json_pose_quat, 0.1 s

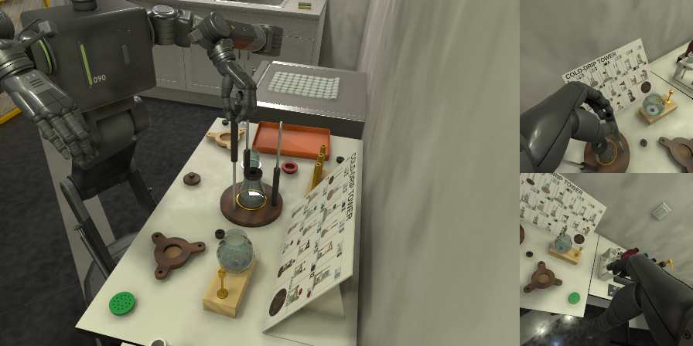R 398 -269 409, 0 0 -100, 97 26 0, 96, tips 15 -12 123, 21 106 124, 4 106 125, -13 107 122, -28 104 102. L 447 109 340, 17 -38 -91, -95 -32 -4, 11, tips 16 -37 124, 23 -64 125, 5 -62 122, -10 -40 66, -21 -39 60. Base. Camera 1048 -465 803, -52 60 -61, 73 68 4
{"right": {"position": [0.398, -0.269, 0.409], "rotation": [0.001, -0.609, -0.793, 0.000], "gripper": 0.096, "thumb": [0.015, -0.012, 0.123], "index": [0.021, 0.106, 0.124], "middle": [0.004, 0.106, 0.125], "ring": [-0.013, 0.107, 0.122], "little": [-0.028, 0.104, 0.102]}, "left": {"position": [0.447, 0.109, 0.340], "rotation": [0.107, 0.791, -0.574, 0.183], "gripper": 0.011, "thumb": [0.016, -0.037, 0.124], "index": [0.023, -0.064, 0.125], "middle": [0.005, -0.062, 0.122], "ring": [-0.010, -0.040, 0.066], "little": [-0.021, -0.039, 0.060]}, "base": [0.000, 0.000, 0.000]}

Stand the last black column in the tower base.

{"left": {"position": [0.447, 0.109, 0.295], "gripper": 0.000, "thumb": [0.016, -0.053, 0.119], "index": [0.022, -0.056, 0.122], "middle": [0.005, -0.055, 0.119], "ring": [-0.010, -0.040, 0.067]}}
